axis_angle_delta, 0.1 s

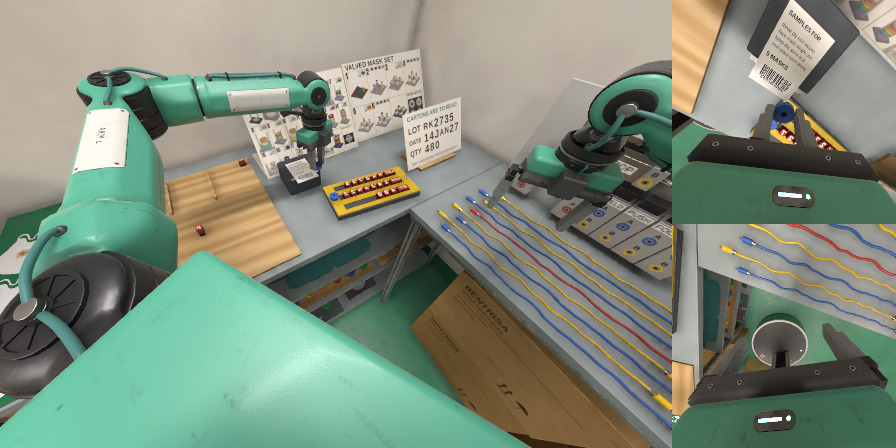R 560 -141 232, 0 0 -100, 0 -100 0, 110. L 611 385 128, -2 0 -100, 100 -9 -2, 30. Base. Head 29 51. Camera 122 39 560, 55 31 -78, 49 -87 0

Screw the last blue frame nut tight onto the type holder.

right position: 0.0 0.0 0.0; rotation: 0.91 -0.40 -0.10 0.1
left position: 3.8 -5.0 0.1; rotation: 0.02 -0.04 1.00 9.5; gripper: 0.0
base: 0.0 0.0 0.0
